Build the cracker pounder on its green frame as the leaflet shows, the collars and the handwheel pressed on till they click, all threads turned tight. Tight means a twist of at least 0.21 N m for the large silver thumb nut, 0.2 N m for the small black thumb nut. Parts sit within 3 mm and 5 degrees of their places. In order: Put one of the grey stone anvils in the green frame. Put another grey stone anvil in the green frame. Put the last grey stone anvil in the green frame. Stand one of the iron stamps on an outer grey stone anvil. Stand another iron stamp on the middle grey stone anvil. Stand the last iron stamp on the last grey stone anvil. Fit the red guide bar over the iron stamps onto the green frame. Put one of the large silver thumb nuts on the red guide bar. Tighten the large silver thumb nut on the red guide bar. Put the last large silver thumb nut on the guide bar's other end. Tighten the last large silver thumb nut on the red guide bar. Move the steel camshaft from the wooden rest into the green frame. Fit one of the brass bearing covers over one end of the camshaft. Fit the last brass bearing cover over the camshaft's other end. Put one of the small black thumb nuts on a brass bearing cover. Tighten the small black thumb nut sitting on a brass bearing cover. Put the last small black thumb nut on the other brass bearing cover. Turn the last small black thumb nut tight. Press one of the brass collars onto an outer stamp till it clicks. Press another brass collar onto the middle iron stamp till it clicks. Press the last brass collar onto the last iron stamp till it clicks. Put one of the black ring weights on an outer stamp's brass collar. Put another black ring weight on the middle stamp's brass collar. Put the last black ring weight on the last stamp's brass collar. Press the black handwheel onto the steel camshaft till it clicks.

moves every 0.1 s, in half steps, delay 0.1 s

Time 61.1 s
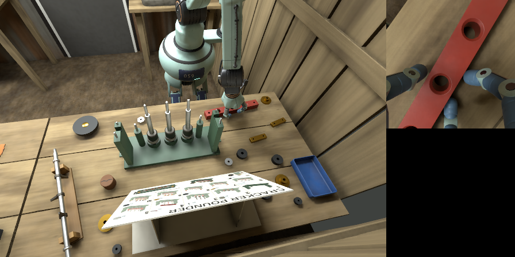C555 R552664391524595519533510406046t500460649i523513647m477514647e521528418

Rt500521498
Rt500523496
Rt500526493i500497499m500496500
Rt500527490i499492498m500491499
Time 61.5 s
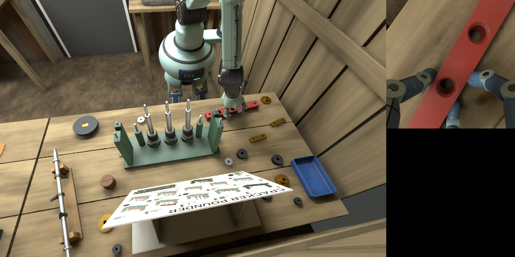C555 R552664391524595519533510406041t500474651i523519647m477519647e521528418

Rt500528488i499486497m499486498
Ri498481496m500482497
Ri496480495m503481496
Ri493478495m505479495
R500498500
R498482501
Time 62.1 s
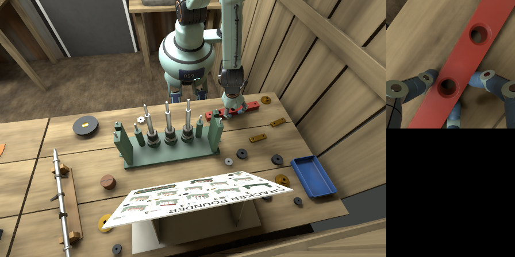C555 R552664391524595519533510406040t500475651i523518647m477518647e521528418

R498464501
R500452500
R500450500
R500468500
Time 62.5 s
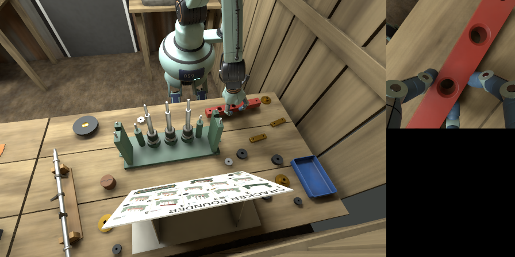C555 R552657391524595519533510406040t500474651i522518647m477517647e520524422

hold
hold
hold
hold
